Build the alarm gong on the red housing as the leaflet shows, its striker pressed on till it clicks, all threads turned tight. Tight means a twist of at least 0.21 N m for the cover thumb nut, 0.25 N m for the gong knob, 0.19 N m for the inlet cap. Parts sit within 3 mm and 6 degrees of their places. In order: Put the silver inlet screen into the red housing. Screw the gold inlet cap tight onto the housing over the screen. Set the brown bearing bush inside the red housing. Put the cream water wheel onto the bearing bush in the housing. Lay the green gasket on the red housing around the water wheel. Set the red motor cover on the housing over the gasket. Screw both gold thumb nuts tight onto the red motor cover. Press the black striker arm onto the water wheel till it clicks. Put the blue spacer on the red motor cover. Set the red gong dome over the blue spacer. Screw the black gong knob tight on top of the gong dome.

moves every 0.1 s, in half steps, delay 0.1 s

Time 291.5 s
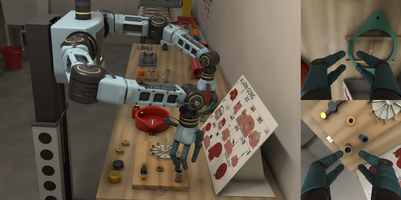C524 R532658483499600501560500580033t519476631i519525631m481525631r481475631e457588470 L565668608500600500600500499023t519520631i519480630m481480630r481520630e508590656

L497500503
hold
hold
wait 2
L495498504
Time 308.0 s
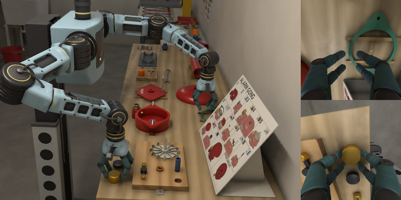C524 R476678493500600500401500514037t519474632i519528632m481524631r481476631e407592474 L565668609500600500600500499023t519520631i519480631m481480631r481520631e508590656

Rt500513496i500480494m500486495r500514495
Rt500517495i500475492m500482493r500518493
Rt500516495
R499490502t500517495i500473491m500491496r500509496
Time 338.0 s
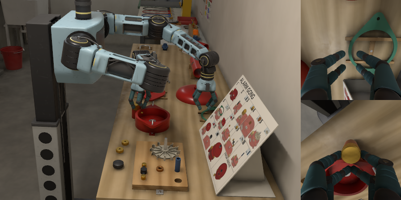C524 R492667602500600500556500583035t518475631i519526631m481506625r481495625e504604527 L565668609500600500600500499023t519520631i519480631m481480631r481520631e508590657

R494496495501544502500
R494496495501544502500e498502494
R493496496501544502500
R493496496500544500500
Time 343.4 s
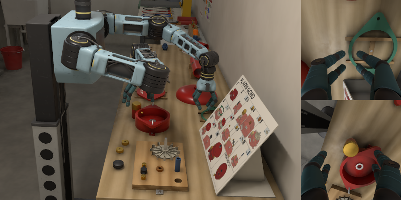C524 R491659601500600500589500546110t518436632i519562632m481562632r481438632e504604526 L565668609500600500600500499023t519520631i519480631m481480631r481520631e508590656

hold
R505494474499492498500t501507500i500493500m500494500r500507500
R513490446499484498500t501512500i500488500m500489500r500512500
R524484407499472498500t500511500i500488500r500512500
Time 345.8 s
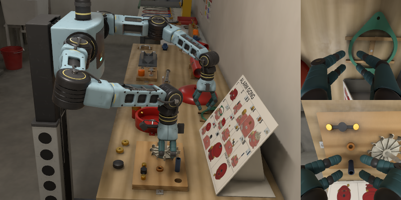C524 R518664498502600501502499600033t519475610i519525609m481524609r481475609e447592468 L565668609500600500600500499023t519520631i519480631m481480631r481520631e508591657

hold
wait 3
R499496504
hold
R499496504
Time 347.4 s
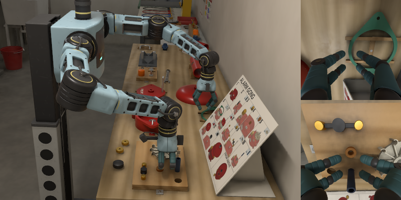C524 R518676498502600500501500600033t519475610i519525609m481524609r481475609e451593469 L565668609500600500600500499023t519520631i519480631m481480631r481520631e508590656

hold
hold
hold
Rt500505500i500495500m500495500r500505500
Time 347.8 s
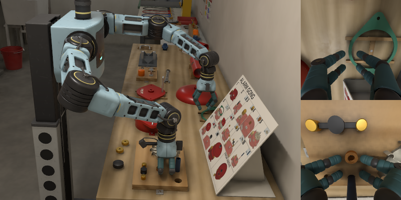C524 R518680498503600500501500600033t519476609i519525609m481524609r481475609e452594469 L565668609500600500600500499023t519520631i519480631m481480631r481520631e508590656

hold
Rt500505500i500495500m500495500r500505500
R499500502t500505500i500495500m500495500r500505500
Rt500505500i500495500m500495500r500505500
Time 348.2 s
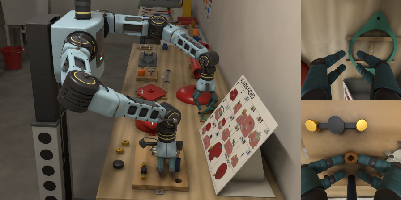C524 R518680498502600500501500600023t519481609i519520609m481520609r481480609e452594469 L565668609500600500600500499023t519520631i519480631m481480631r481520631e508590656

R499502502t500499500i500500499m500495500r500505500
Rm500495500r500505500
Rt500499499i500500499m500495500r500505500
Rm500495500r500505500
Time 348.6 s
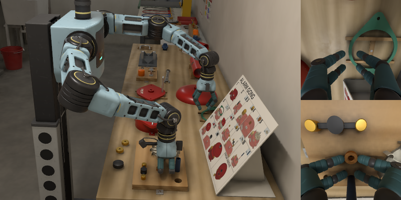C524 R518680498502600500501500600022t519481609i519520609m481514609r481486609e452594469 L565668609500600500600500499023t519520631i519480631m481480631r481520631e508590656

Rm500495500r500505500
R498502501m500495500r500505500
Rm500495500r500505500
Rm500497500
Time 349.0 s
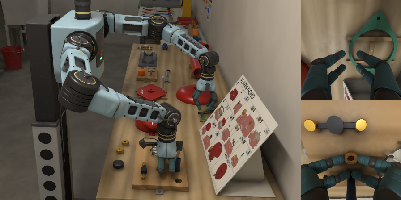C524 R518680498502600500501500600022t519481608i519520609m481508609r481492609e452594469 L565668609500600500600500499023t519520631i519480631m481480631r481520631e508591656

Rt500501500i500497499m500499498r500502498
Rt500503499i500495498m500497496r500503496
Rt500504498i500494497m500496496r500504496
hold
R499502502
Rt500503499
Ri500495498
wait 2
R499494502
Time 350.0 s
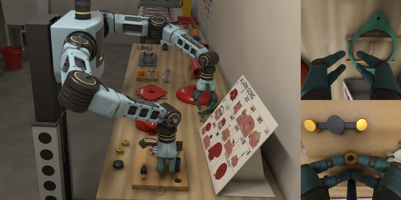C524 R518680498502600500501500600020t519482608i519519608m481506607r481494608e452594469 L565668609500600500600500499023t519520631i519480631m481480631r481520631e508590656

R499488502
R499478502
R497468505t500502499i500497499m500498499r500502499
R491450519498510501500t500501500i500498500m500499500r500501500
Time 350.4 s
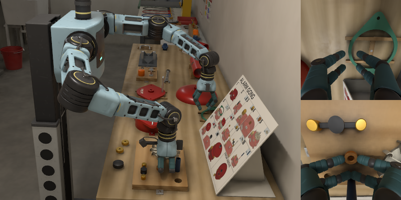C524 R518678498502600500501500600020t519482608i519519608m481506607r481494608e452594469 L565668609500600500600500499023t519520631i519480631m481480631r481520631e508591656

R483432541498520501500
R473414571496538501500
R462404597496552499500t500502499i500497498r500501499
R456402618496564499500i500496497m500498498r500502498
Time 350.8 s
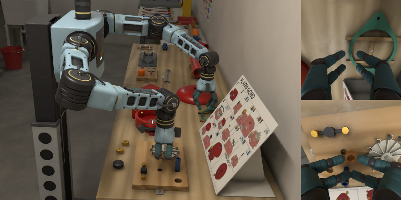C524 R515668505502600499514501599021t519482609i519519609m481507608r481493609e450592469 L565668609500600500600500499023t519520631i519480631m481480631r481520631e508590656

R454408631496570499500t500503499i500495497m500497498r500503498
R457428642496576499500t500503498r500503497
R461452654494582500500i500495497m500496497r500504497e617506542
R468474662493586498500t500504498e643510565
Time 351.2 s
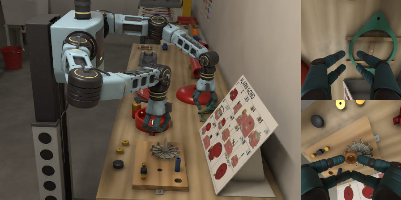C524 R509654525502600495550503586021t519482609i519519609m481506608r481494608e456592470 L565668609500600500600500499023t519520631i519480631m481480631r481520631e508590656

R474490669493588496500i500494497e656514589
R481506671494586493500e655520612
R486520669493586492500
R494536667493584492500
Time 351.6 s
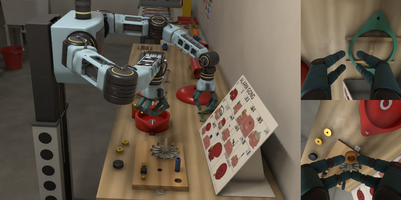C524 R506653551501599489585505553020t519482608i519519608m481506608r481494608e479594482 L565668609500600500600500499023t519520631i519480631m481480631r481520631e508590656

R499550661495582491500
R502564646495572491500
R502574623497560490500
R500578582498540492500
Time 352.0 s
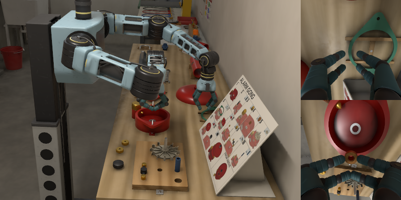C524 R506661575499599485599503512020t519482608i519519608m481506608r481494608e498600505 L565668609500600500600500499023t519520631i519480631m481480631r481520631e508590656

R499572544
R497552518
R497528505
hold
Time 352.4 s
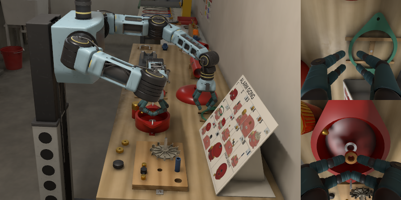C524 R507671583500599483600500499020t519482608i519519608m481506608r481494608e501607517 L565668609500600500600500499023t519520631i519480631m481480631r481520631e508590657

Rt500502499i500496499m500498499r500502499
R498500501502500499500t500501500i500498499m500499500r500501500
hold
Rr500501499
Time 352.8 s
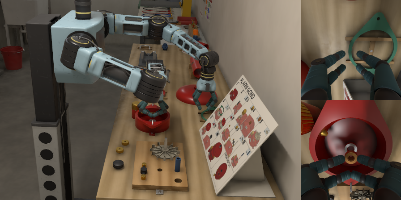C524 R507672583500599484600500499021t519482609i519519609m481506608r481494608e500608517 L565668609500600500600500499023t519520631i519480631m481480631r481520631e508590656

R498502501t500502499
R498506501
R498510501
R498512501
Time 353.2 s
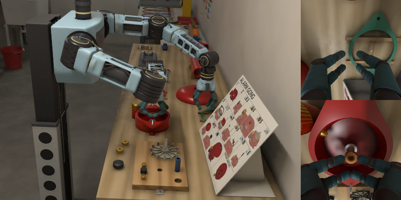C524 R507673583500599485600500499021t519482609i519519609m481506608r481493608e500608516 L565668609500600500600500499023t519520631i519480631m481480631r481520631e508590656

R498512499e501498504
R498514499
R498514499
R498514501
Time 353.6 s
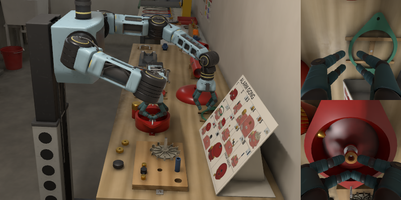C524 R507675583500599484600500499021t519482609i519519609m481506608r481493608e500608517 L565668609500600500600500499023t519520631i519480631m481480631r481520631e508590656

R498512501
R498510501
R498508501
R498508501
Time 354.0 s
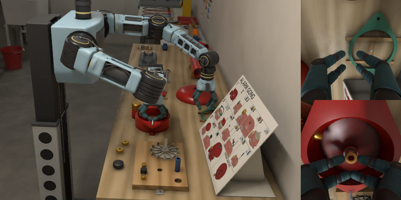C524 R507677583500599484600500499021t519482609i519519609m481506608r481493608e500609517 L565668609500600500600500499023t519520631i519480631m481480631r481520631e508590656

R498508501
R498510499
R498508499
hold
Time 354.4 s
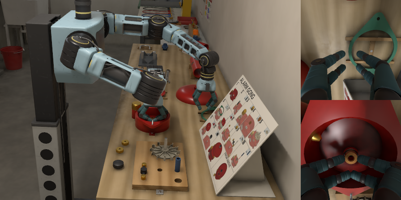C524 R507679583500599484600500499021t519482609i519519609m481506608r481493608e500610517 L565668609500600500600500499023t519520631i519480631m481480631r481520631e508590656

R498502501
hold
hold
hold
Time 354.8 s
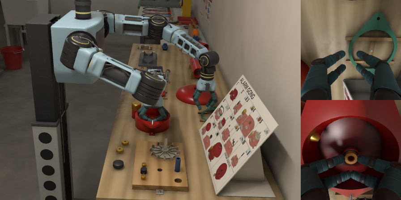C524 R506679583500599485600500499021t519482609i519519609m481506608r481493608e500610517 L565668609500600500600500499023t519520631i519480631m481480631r481520631e508590656

Rt500501499i500498499m500499499r500501499
Rt500500501i500500501m500499500r500500501
Rt500498500i500502500m500502500r500498500
Rt500496500i500504500m500505500r500496500
Rt500494500i500505500m500512500r500488500
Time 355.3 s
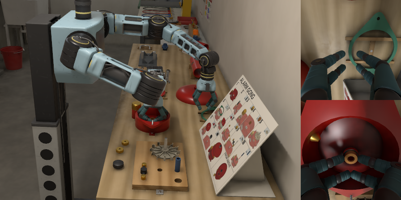C524 R507679583500599485600500499024t519480609i519521609m481507609r481492609e500610517 L565668609500600500600500499023t519520631i519480631m481480631r481520631e508590656

Rt500496500m500513500r500488500
Rt500501500i500499500
Ri500497500m500505500r500495500
R498494499
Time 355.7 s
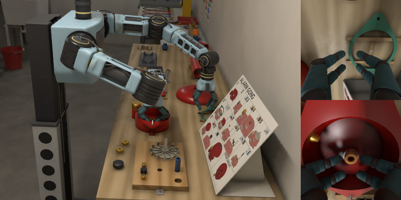C524 R507679583500599485600500499030t519477609i519523609m481520609r481481609e500610517 L565668609500600500600500499023t519520631i519480631m481480631r481520631e508590656

R498486499
R498466499
R499440498
R502420480
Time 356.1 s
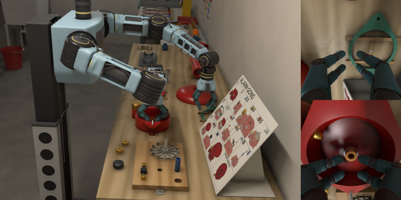C524 R506676583500599485600500499026t519479609i519521609m481521609r481479609e500609517 L565668609500600500600500499023t519520631i519480631m481480631r481520631e508590656

R510408449502500499500
R515420410504500501500
R522444379508500500500
R524470357509500502500e423466362
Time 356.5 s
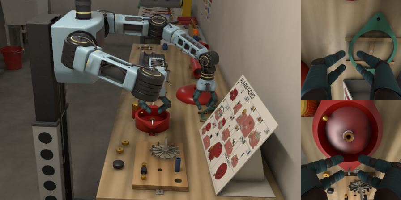C524 R508663575500599487600500499026t519479609i519521609m481521609r481479609e499603509 L565668609500600500600500499023t519520631i519480631m481480631r481520631e508590656

R525484348511500501500e405468366
R527490346511500501500e395468379
R527490348510500499500
R528490350508500500500
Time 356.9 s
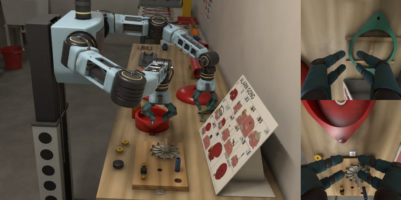C524 R513660551500600493600500499026t519479609i519521609m481521609r481479609e485598487 L565668609500600500600500499023t519520631i519480631m481480631r481520631e508590656

R524490353508500500500
R523492368508500500500
R518494392506502500500
R513496427
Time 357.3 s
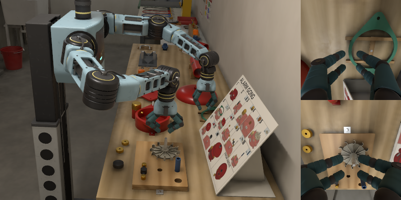C524 R517659528500600499600500499026t519479609i519521609m481521609r481479609e466594474 L565668609500600500600500499023t519520631i519480631m481480631r481520631e508590656

R505496461
R502498485
hold
hold
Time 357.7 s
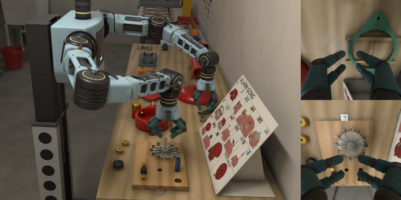C524 R518659521500600500600500498026t519479609i519521609m481521609r481479609e460593471 L565668609500600500600500499023t519520631i519480631m481480631r481520631e508590656

hold
R499516502
R499536502
R497554503
R497562503
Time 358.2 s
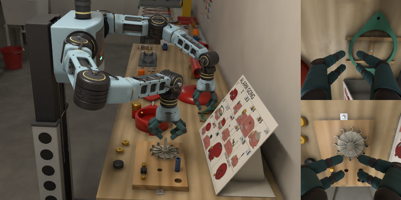C524 R518661521500600500600500498026t519479609i519521609m481521609r481479609e461594472 L565668609500600500600500499023t519520631i519480631m481480631r481520631e508590656

R497554503
R497542503
R496526501
hold
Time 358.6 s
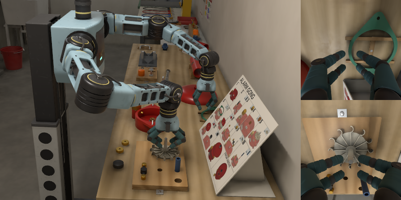C524 R518670521500600500600500498026t519479609i519521609m481521609r481479609e462596472 L565668609500600500600500499023t519520631i519480631m481480631r481520631e508590656

hold
R499500502
hold
R499498502
Rt500505500i500495500m500495500r500505500 L497508503
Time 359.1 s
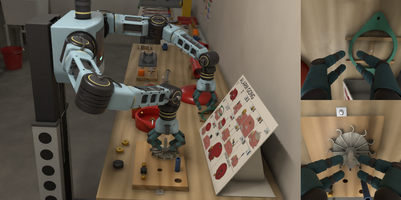C524 R518672521500600500600500498026t519479609i519521609m481521609r481479609e462597472 L565668609500600500600500499023t519520631i519480631m481480631r481520631e508590656

L497524505
Rt500505500i500495500m500495500r500505500 L498542507500502500500
Rt500505500i500495500m500495500r500505500 L498554509
Rt500505500i500495500m500495500r500505500 L498554507
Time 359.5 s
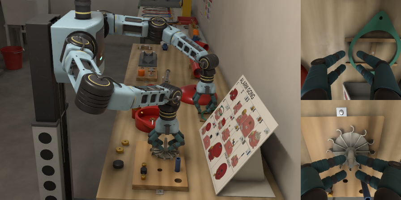C524 R518672521500600500600500498016t519484609i519516609m481516609r481484609e462597472 L565672609500600500600500499023t519520631i519480631m481480631r481520631e508592656

Rt500505500i500495500m500495500r500505500 L497546505
Ri500495500m500495500r500505500 L497530503
Rt500499499i500500499m500495500r500505500 L497516503
Rt500499499m500495500r500505500
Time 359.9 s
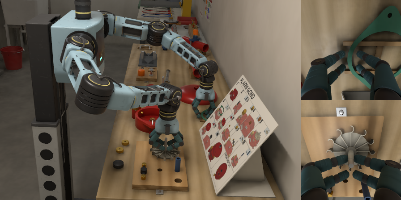C524 R518672521500600500600500498008t519488610i519512610m481510609r481490609e462597472 L565679610500600500600500498023t519520631i519480631m481480631r481520631e508597654

Rm500495500r500505500
Rt500502499i500497499m500499499r500501499
Rt500504498i500493497m500497497r500503497
Rt500505497i500492495m500495495r500505495
hold
Rt500505497i500493496r500505496
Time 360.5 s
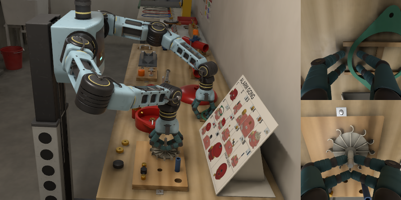C524 R518672521500600500600500498007t519488609i519511609m481506607r481494608e462597472 L565680610500600500600500498023t519520631i519480631m481480631r481520631e508597654

hold
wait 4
R499492502
R499482502
R499470502
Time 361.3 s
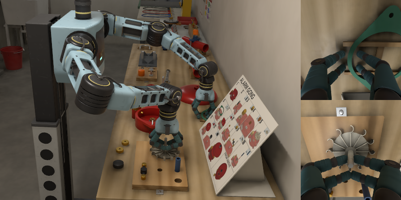C524 R518672521500600500600500498007t519488609i519511609m481506607r481494607e462597472 L565680610500600500600500498023t519520631i519480631m481480631r481520631e508597654

R498460501
R495452512
R491442532i500492495m500495497r500505496
R486434565t500505497i500491494m500494496r500506496e530484510
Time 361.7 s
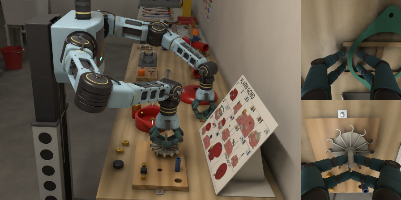C524 R518666521500600500600500498007t519488609i519511609m481506607r481494607e461595472 L565680610500600500600500498023t519520631i519480631m481480631r481520631e508597654

R480432598t500506496i500490493m500493495r500507495
R475432625
R471434640
R469444647
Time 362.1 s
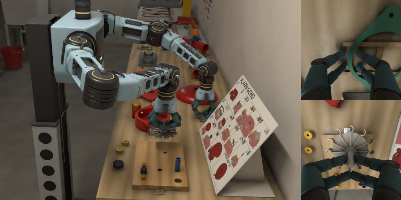C524 R516656534500600500600500498006t519488609i519511609m481505607r481494607e468594475 L565680610500600500600500498023t519520631i519480631m481480631r481520631e508597654

R466460650
R467478654e606506595
R466494657e603510613
R469512652e592512616
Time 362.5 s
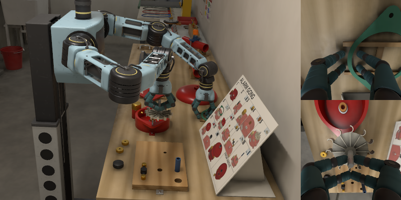C524 R512649557500600499600500498006t519488609i519511609m481505607r481494607e485594486 L565680610500600500600500498023t519520631i519480631m481480631r481520631e508597654

R469530639
R476544608
R482556566
R490552530 L498498499
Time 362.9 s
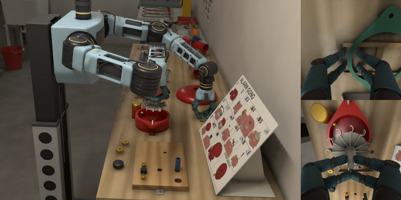C524 R507652580500600499600500498006t519488609i519511609m481505607r481494607e498597505 L565680610500600500600500498023t519520631i519480631m481480631r481520631e508597654

hold
R498516501
hold
hold
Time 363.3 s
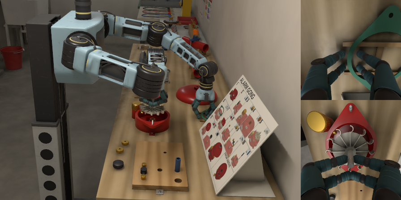C524 R506659584500600499600500498006t519488609i519511609m481505607r481494607e499600508 L565680610500600500600500498023t519520631i519480631m481480631r481520631e508597654

hold
hold
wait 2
R498500499 L496498501
hold
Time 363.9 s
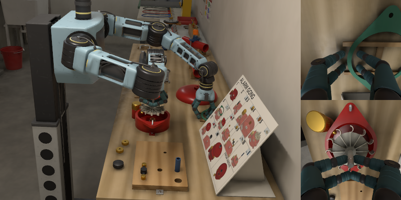C524 R506659583500600500600500498006t519488609i519511609m481505607r481494607e499600508 L565680610500600500600500498023t519520631i519480631m481480631r481520631e508598654

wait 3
R498500501
R500502500
R500506500
R500506500
R500510500
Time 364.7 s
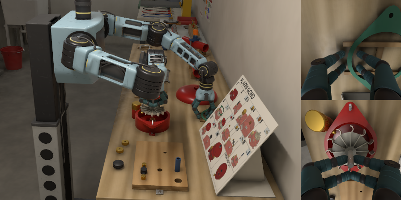C524 R507660583500600500600500498006t519488609i519511609m481505607r481494607e499601508 L565680610500600500600500498023t519520631i519480631m481480631r481520631e508597654

R498510501
R498512501
R498512501
R498514501
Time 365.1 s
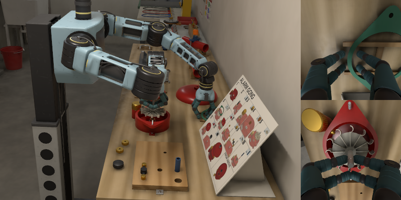C524 R507662583500600500600500498006t519488609i519511609m481505607r481494607e499601508 L565680610500600500600500498023t519520631i519480631m481480631r481520631e508597654

R498514501
R498514501
R498514501
R496512501
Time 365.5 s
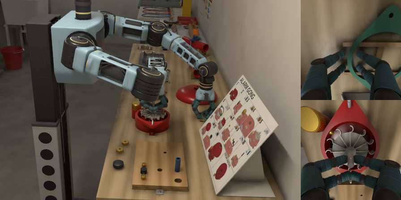C524 R507664583500600500600500498006t519488609i519511609m481505607r481494607e499603508 L565680610500600500600500498023t519520631i519480631m481480631r481520631e508597654

R496510501
R498508501
R498506501
R498508501
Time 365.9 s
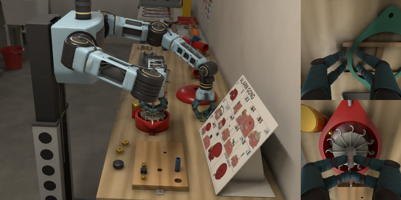C524 R507666583500600500600500498006t519488609i519511609m481505607r481494607e498604508 L565680610500600500600500498023t519520631i519480631m481480631r481520631e508597654

R498510501
R498512499
R498514499
R498512499
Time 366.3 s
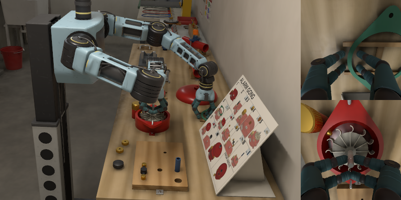C524 R507668583500600500600500498006t519488609i519511609m481505607r481494607e498604508 L565680610500600500600500498023t519520631i519480631m481480631r481520631e508597654

R498508501
hold
hold
hold
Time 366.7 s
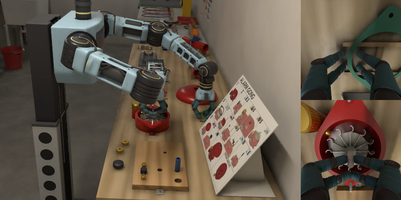C524 R507670583500600500600500498006t519488608i519511609m481505607r481494607e498605508 L565680610500600500600500498023t519520631i519480631m481480631r481520631e508597654

Lt500496500i500504500m500504500r500496500
hold
Lt500496500r500495500
Lt500496500i500504500m500504500r500495500
